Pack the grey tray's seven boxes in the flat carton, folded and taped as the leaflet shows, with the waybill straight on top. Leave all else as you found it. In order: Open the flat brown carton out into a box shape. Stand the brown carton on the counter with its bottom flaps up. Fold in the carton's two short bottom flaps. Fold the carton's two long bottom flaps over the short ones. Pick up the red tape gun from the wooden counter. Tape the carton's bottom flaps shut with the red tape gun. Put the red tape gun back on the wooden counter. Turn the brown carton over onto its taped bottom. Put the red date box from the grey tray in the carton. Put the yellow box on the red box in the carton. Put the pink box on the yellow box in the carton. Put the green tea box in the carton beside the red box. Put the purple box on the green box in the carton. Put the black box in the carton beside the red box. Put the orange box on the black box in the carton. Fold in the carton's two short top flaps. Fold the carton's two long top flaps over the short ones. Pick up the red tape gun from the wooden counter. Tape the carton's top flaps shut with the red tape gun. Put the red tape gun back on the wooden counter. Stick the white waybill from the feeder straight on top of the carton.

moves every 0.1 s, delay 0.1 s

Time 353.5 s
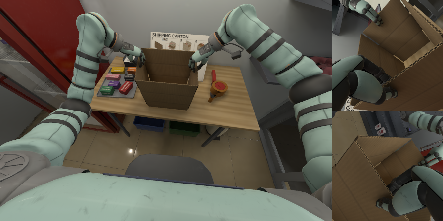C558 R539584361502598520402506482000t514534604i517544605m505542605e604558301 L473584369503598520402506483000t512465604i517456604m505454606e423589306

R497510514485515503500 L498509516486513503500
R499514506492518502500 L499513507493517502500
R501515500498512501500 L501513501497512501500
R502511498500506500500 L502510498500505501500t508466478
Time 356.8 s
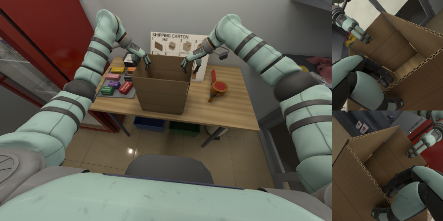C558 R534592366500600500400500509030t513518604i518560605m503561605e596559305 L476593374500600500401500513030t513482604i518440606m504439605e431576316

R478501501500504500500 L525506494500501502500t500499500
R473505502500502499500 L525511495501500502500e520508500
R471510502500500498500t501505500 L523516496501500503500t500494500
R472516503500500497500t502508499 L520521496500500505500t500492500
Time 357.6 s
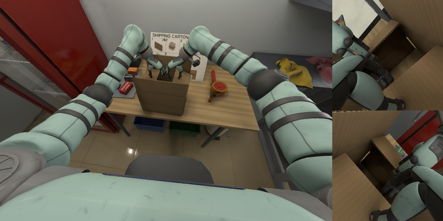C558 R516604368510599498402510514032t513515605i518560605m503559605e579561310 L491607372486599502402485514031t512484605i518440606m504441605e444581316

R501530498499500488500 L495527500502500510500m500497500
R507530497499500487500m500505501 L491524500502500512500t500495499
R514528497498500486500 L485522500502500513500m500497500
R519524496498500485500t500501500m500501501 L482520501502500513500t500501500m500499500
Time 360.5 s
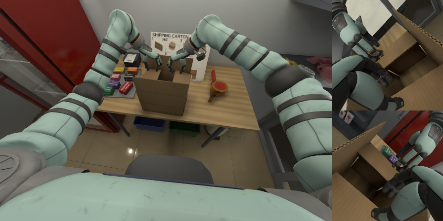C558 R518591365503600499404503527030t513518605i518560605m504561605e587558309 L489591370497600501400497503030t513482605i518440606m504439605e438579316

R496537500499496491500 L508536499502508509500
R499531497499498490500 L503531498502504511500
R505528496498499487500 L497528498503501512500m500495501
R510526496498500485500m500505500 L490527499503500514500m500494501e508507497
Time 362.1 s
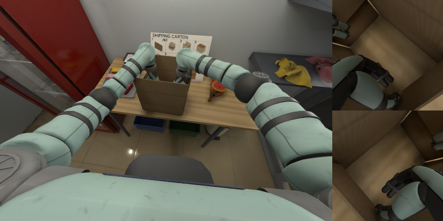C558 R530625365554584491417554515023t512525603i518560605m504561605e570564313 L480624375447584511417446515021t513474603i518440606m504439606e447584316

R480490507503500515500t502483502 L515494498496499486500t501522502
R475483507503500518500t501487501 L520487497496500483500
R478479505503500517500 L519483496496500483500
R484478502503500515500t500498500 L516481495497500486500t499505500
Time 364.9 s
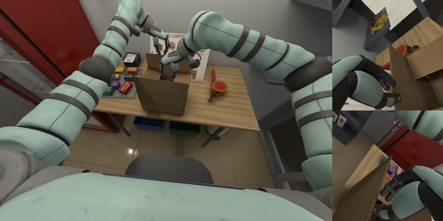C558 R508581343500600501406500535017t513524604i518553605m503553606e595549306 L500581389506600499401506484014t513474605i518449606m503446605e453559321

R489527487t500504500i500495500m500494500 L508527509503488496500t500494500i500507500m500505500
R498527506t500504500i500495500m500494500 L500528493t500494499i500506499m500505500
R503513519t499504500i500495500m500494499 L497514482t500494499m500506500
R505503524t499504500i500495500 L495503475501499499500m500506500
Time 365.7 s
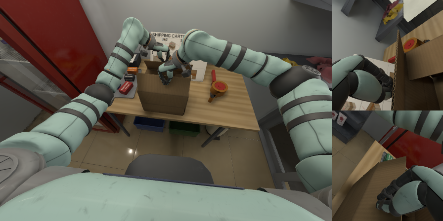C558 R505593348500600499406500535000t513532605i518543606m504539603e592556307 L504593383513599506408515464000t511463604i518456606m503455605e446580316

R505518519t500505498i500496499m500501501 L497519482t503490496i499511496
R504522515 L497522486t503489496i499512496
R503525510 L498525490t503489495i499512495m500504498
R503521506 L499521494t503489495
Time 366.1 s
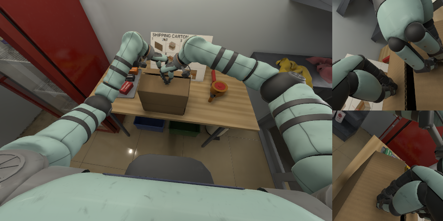C558 R506601356500600500406500535000t512533604i518541605m504539603e588561308 L503601376514599506408515464000t511461603i517457606m504456605e441589311

R502511502 Lt504487494i499511495m500505497
R501504500t502517493i498489495m500497499 Lt504488495
Rt504529484i497480489m500492495 Lt504487494m501506497
Rt505535478i498476485m501489493 Lt504485493i498510495
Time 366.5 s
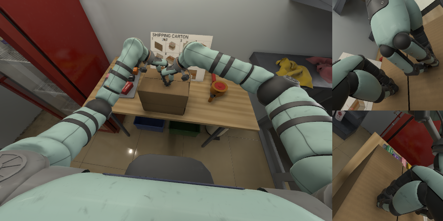C558 R507605357500600500407500536000t513534604i517541605m504540604e588565308 L502605375514599505408515464000t510460602i518461604m503456605e441592309

R500497498t506533480i500476486m500491495 L498498502
R504482491t503517491i500492495m499502499 L495483510t503497498i500500499m500499499
R511467484t502487501i501518502m499520503 L489468515t501518502i499485502m499490500
R523460484t501468502i502535502m499536503 L477460511t501526503i499473503m499480501
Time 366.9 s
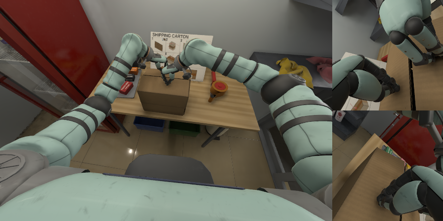C558 R508600355500600500407500536000t512538603i518541605m504540603e590563307 L501600378514599505408514464000t512458602i520462604m504454605e441590310

R534457486t500465502i499531500m500530502 L466457502t502528503i500475502m500483501
R544458488500501501500i499522499m500522500 L458458490t501521501i499481500m500486500
R551462488500502501500m500510499 L457461477501498499500i498491499e465494494
R556469486500505502500m500505500 L464468460501496497500e461505485
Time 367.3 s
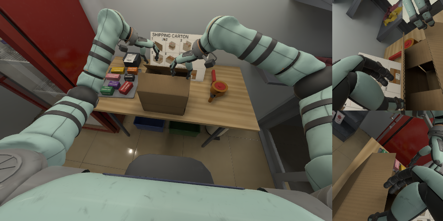C558 R524583350499600501407498537054t513506605i518573606m503573606e603553302 L485582377514599506408515464038t513486605i519435606m503435605e431581313

R560474483501508504500t500498500 L472475446501495496500t500502500e457510477
R561477482502509505500 L478479440501495496500e457509473
R562479482502510505500 L481481439501495496500e459506472
R562480482502510505500m500499500 L481481438501494495500e460502470
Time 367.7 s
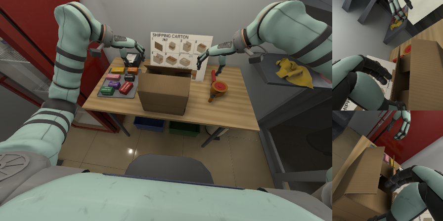C558 R550572344492600505413491548060t512503604i518575605m503576606e623548285 L473572354518598511412521457044t513489604i517432605m503433605e413584304

R555482483501509504500 L482483444500495496500e465499472
R532488490500506502500 L489490467499498498500
R510496497500502500500
L499500501
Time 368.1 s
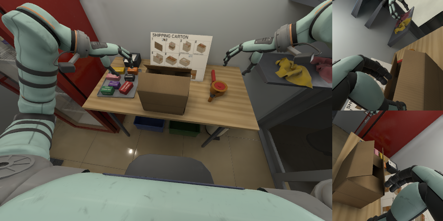C558 R568566339488599509419485557060t512503604i518575605m503576606e635543268 L468566337522597514416526452044t513489605i517432605m503433605e398584294

R499499501
hold
hold
L500497496
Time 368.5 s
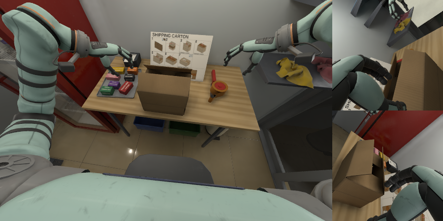C558 R569566339488599508419486557060t512503604i518575605m503576606e635543266 L468567336522597513416525452044t513489605i517432605m503433605e398584293

L499497497500500499500
hold
hold
hold
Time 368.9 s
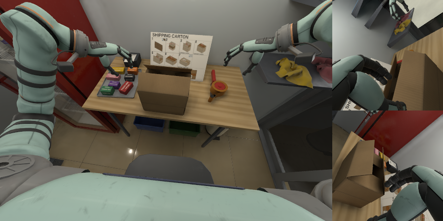C558 R569566339488599508419486557060t512503604i518575605m503576606e635543266 L467566336523597513416526452044t513489605i517432605m503433605e398584293

L500499499
R500501498 L500502499e485487494
R500509498e500514503 L500509499e465470485
R499517498e500525504 L499517499500500500500e461465482
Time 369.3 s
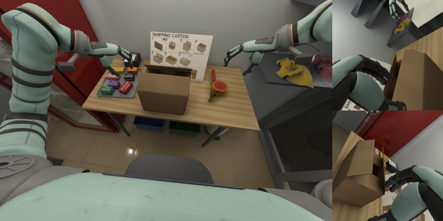C558 R569567339488599508419486557060t512503604i518575605m503576606e635543266 L468567336522597513416526452044t513489605i517432605m503433605e395581291

R499521499e500529505 L499521499e470471484
R500518500e501527505 L500518499e480477487
R500512499e500519503 L500511499e487478489
R500503498e500509502 Le492479491
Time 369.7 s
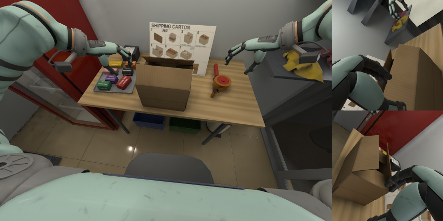C559 R568566336488599508419486557060t512503604i518575605m503576606e635545264 L468566333522597513416525452044t513489605i517432605m503433605e382559282

hold
hold
hold
hold
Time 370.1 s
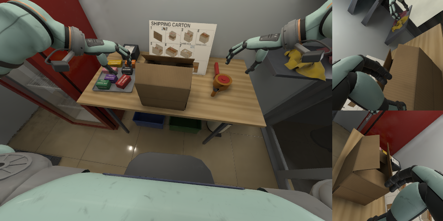C559 R568566335488599508419486557060t512503604i518575605m503576606e635546264 L467566333522597513416526452044t513489605i517432605m503433605e380552279

B501499501
B508495505
B519489513
B531483522
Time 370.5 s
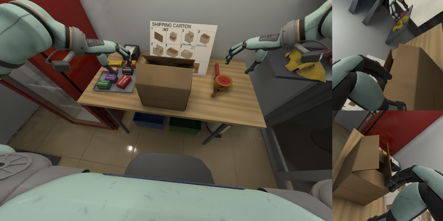C559 R568565336489599509419486557060t512503604i518575605m503576606e636546265 L468566334523596513416526452044t513489605i517432605m503433605e381553281

B541478528
B548474533
B551472535
B550473534
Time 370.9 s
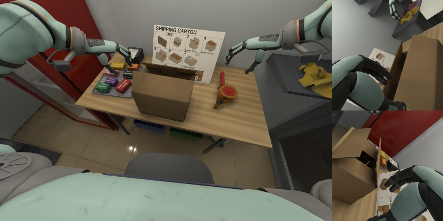C559 R568566336488599508419486557060t512503604i518575605m503576606e634546260 L467566333522597513416526452044t513489605i517432605m503433605e379553279

B546475532
B538479527
B529484520
B516491511
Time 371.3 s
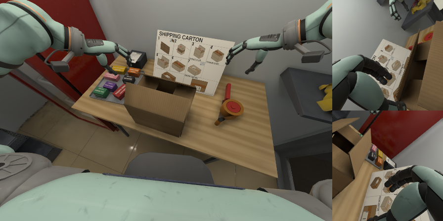C560 R568566334488599508419486557060t512503604i518575605m503576606e633546260 L467566332522597513416526452044t513489605i517432605m503433605e378552277

hold
hold
hold
L499499500
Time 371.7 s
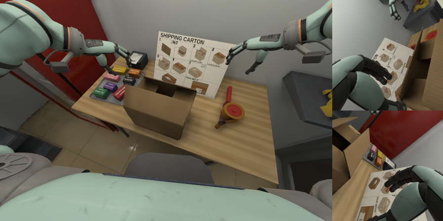C559 R568566334488599508419486557060t512503604i518575605m503576606e635545263 L467566332522597513416526452044t513489605i517432605m503433605e379552278

hold
hold
hold
hold
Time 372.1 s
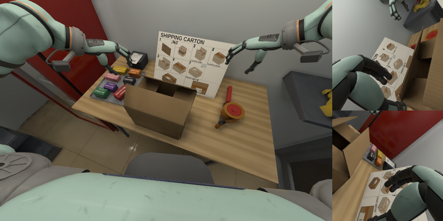C559 R568566335488599508419486557060t512503604i518575605m503576606e635546264 L467566333522597512416526452044t513489605i517432605m503433605e380553279

hold
hold
R516516509499496498500
R532533519498492496500
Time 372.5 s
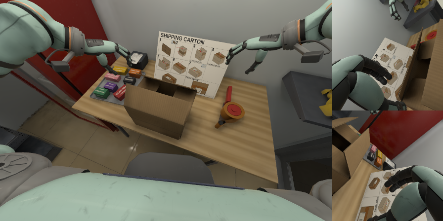C559 R569567336489599508418486556060t513503604i518575605m503576606e636546265 L467566333523597513416526452044t513489605i517432605m503433605e380552279

R537539522498492496500
R538539522498492496500
R537539520498491495500
R535539519499491495500
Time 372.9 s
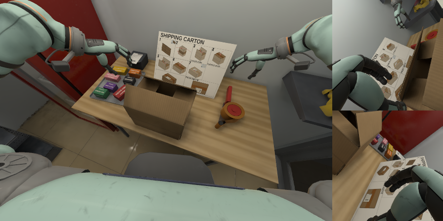C559 R583582344493600504412492547060t513503604i518575605m503575606e633555267 L467566333522597513416526452044t513489605i517432605m503433605e380552279

R532542517499493495500
R526545515499494496500
R518549510499496497500
R511552505500498497500
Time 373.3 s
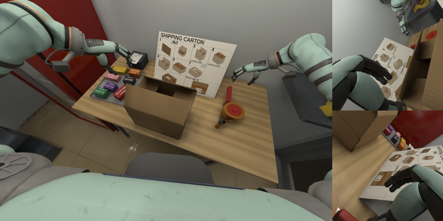C559 R598601352498600501407498536060t513503604i518575605m503575606e629564275 L467566333522597513416526452044t513489605i517432605m503433605e380552279

R505553502
R501549500
R500530498
R499509498
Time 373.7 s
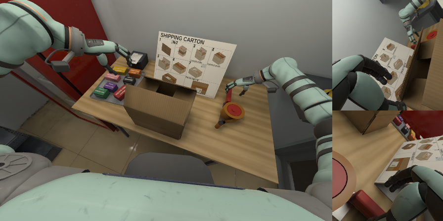C559 R600626354500600500406500534060t513503604i518575605m503575606e623575276 L467566333522597513416526452044t513489605i517432605m503433605e380552279

hold
hold
hold
hold
R500499501
